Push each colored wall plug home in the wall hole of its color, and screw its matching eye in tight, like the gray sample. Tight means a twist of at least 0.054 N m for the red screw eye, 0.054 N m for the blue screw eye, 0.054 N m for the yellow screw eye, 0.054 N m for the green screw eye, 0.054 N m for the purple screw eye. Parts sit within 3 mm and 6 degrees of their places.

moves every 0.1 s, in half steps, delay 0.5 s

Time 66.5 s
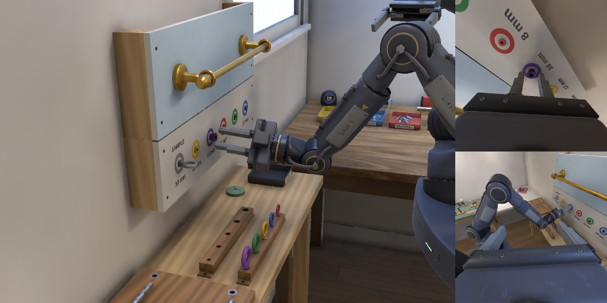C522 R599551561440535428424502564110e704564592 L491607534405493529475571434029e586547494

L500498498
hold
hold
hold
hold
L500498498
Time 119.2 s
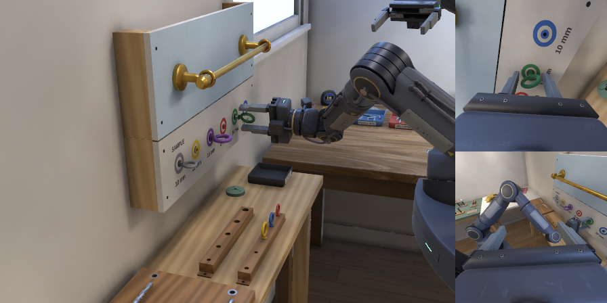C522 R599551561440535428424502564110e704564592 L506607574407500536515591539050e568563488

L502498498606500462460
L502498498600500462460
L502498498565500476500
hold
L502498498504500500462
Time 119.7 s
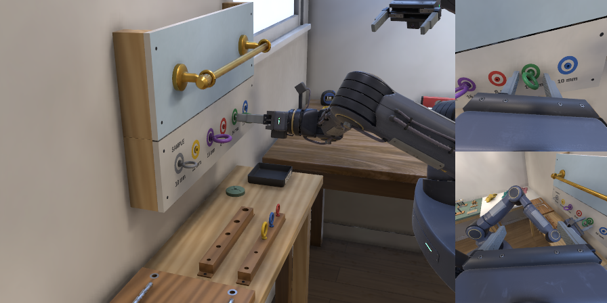C522 R599551561440535428424502564110e704564592 L506607574407501536535519592050e559573482

hold
hold
hold
L502500498455500517500
L502500498412500533500
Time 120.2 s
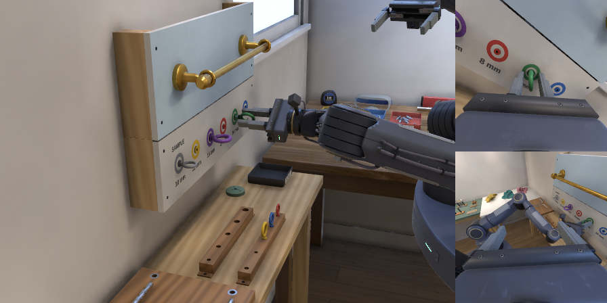C522 R599551561440535428424502564110e704564592 L505607574407500536531450581016e554585478

L502500498392500541500
L502500498392500541500
L502500498394500540500
L502500498394500540500
L502500498392500541500
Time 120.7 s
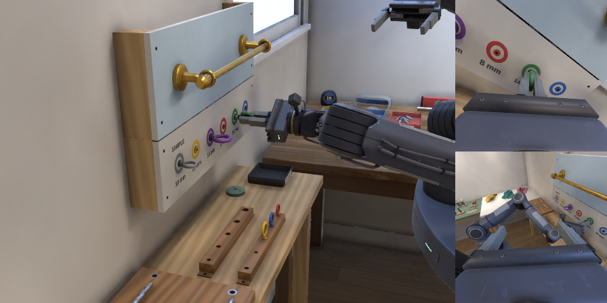C522 R599551561440535428424502564110e704564592 L505607574407500536533460586008e554583479

L502500498394500540500
L502500498392500541500
L502500498394500540500
L502500498394500540500
L502500498392500541500
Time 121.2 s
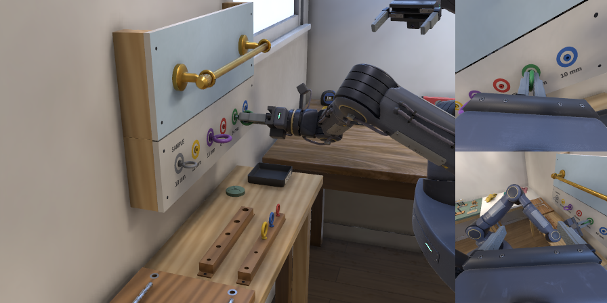C522 R599551561440535428424502564110e704564592 L505607574407500536528560575008e563568485

L502498498392500541500
L502498498396500540500
L502498498396500540500
L502498498392500541500
L502498498394500540500
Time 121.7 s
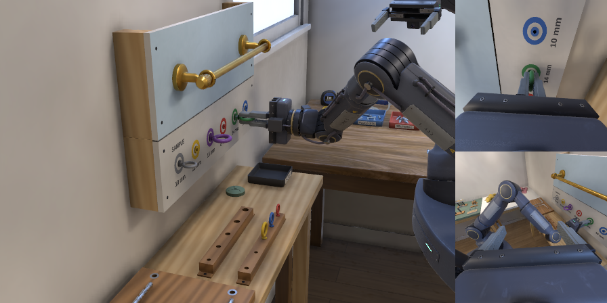C522 R599551561440535428424502564110e704564592 L505607574407500536496599490008e574558493

L502498498396500540500
L502498498394500540500
L502498500394500540500
L502498500394500542500
L502498500396500540500
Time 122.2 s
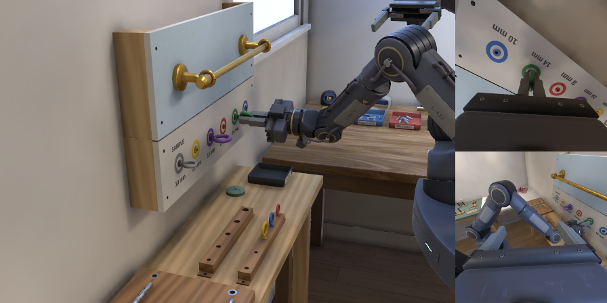C522 R599551561440535428424502564110e704564592 L505607574407500536466529411008e589553504

L502498500396500540500
L502498500392500543500
L502500500394500540500
L502500500392500541500
L502500500396502540500
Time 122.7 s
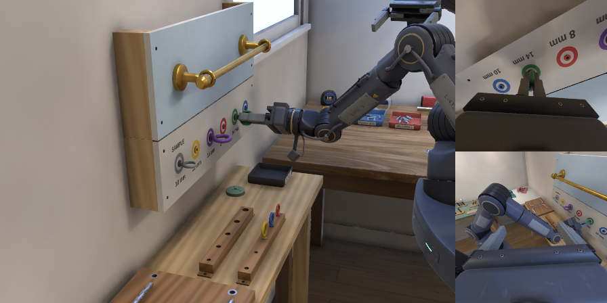C522 R599551561440535428424502564110e704564592 L505607574407500536471440426008e599553511

L502500500392502543540
L502500500392500543540
L502500500410500536540
L502500500482500507540
L502500498561500476536
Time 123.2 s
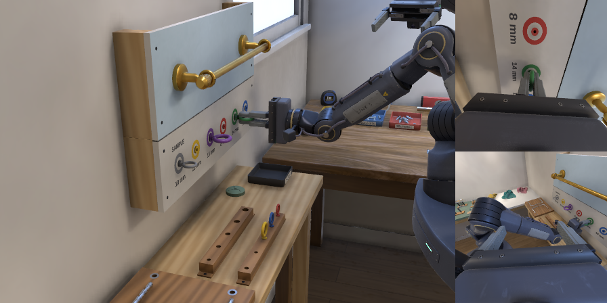C522 R599551561440535428424502564110e704564592 L505607574407500536504401511008e612558522

L500500496600500462500
L500498498608500459500
L500500498608502459500
L500498498606502460500
L500500498608500457500
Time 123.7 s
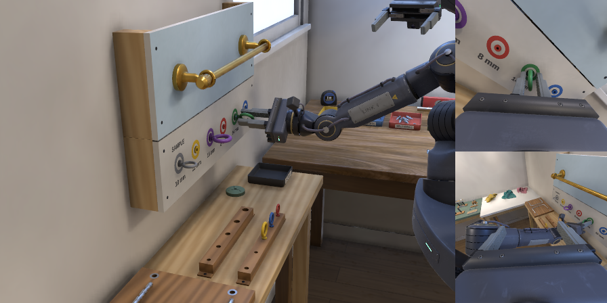C522 R599551561440535428424502564110e704564592 L505607574407500536526432568036e621564528

L502498498608500457500
L502498498604500460500
L500498498606500460500
L500498498606500460500
L500498498606502462500
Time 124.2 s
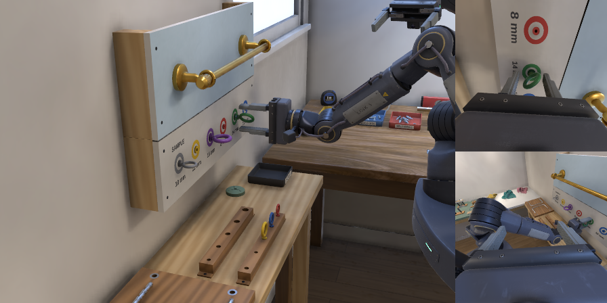C522 R599551561440535428424502564110e704564592 L505607574407500536496401490050e609556520

L502500498606502460500
L502500498608500459500
L502498498608500459500
L500500498604500460500
L500498498604502460500
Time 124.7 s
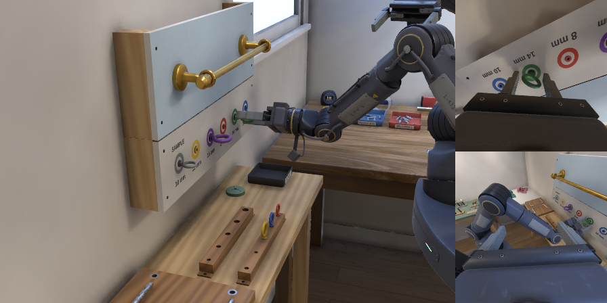C522 R599551561440535428424502564110e704564592 L505607574406500535467461414050e596553509

L500498498608500459500
L502498498608500459500
L502500498606500462500
L502500498606500460500
L500498498606502460500
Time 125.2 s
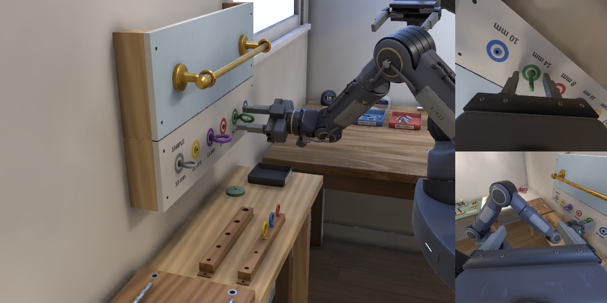C522 R599551561440535428424502564110e704564592 L505607574407500535472559425050e583554500

L500496498606502462500
L502500498608500459500
L502500498608500459500
L502498498608500459500
L502498498608500459500
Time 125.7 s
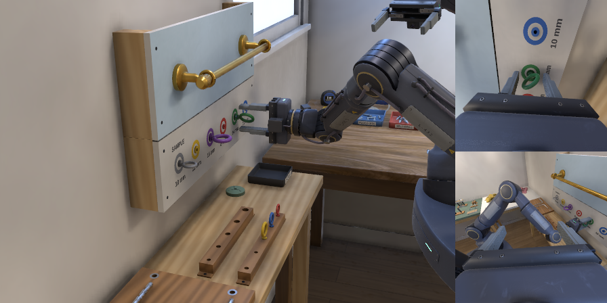C522 R599551561440535428424502564110e704564592 L505607574406501535505599511050e572560491

L502498498608500459460
L502498498608500459460
L502498498598500464460
L502498498563500478500
L502498498525500490500
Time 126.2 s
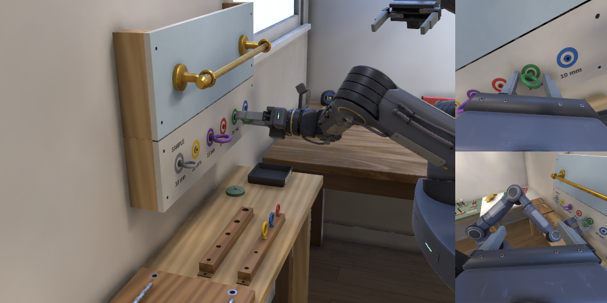C522 R599551561440535428424502564110e704564592 L505607574407500536534530589050e559574482

L502498498504500498462
hold
hold
hold
hold
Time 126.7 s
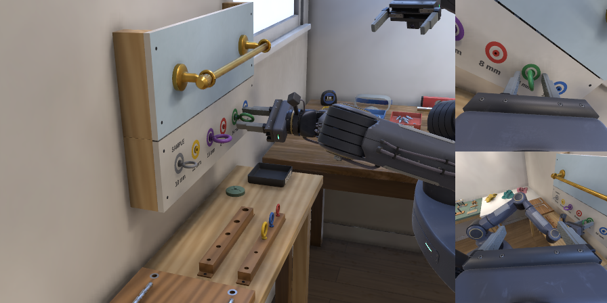C522 R599551561440535428424502564110e704564592 L505607574407500536531452582038e553586478

hold
L502498498457500519500
L502498498414500535500
L502498498394500540500
L502498498394500540500
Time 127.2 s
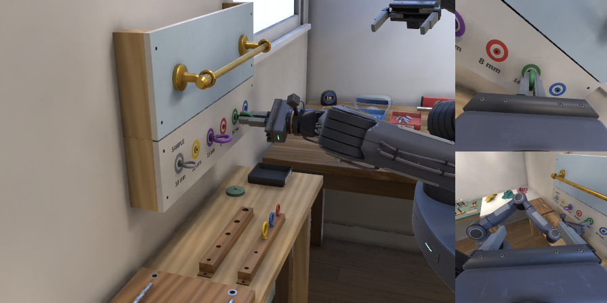C522 R599551561440535428424502564110e704564592 L505607574407501536531450581008e553586478

L502498498394500540500
L502498500394500540500
L502498500394502540500
L502498500394502540500
L502498500394500540500
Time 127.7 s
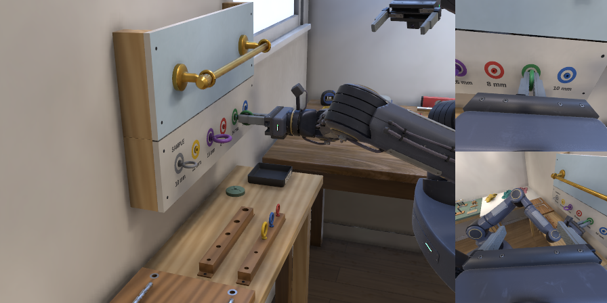C522 R599551561440535428424502564110e704564592 L505607574407500536535522591008e559574482

L502498500394500540500
L502498500394502540500
L502500500394502540500
L502500500396500540500
L502500500392500541500
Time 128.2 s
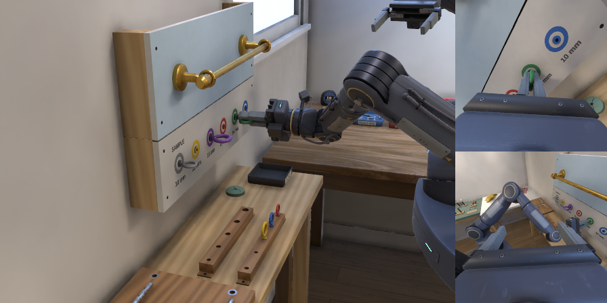C522 R599551561440535428424502564110e704564592 L505607574406500535511596527008e570562490

L502500500394500540500
L502500500394500540500
L502500500394500540500
L502500500396500538500
L502500500394500540500
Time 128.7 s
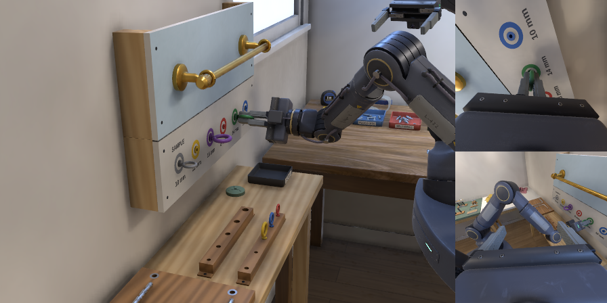C522 R599551561440535428424502564110e704564592 L505607574406500535476573436008e581555498

L502500500394500540500
L502500500396500540500e553504541
L502500498392500541500
L502500498394500540500
L502500498394500540500
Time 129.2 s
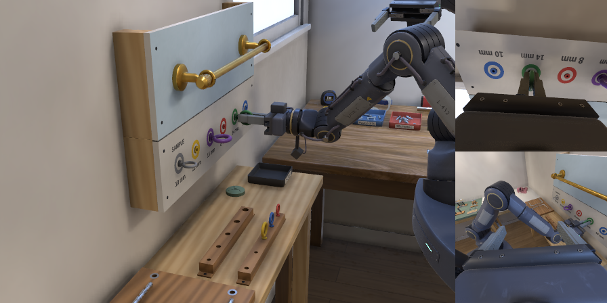C522 R599551561440535428424502564110e704564592 L505607574407500536465488407008e590553505

L502500498394500540500
L502500498392500543500
L502500498394500542500
L502500498396500540540
L502500498392500541540
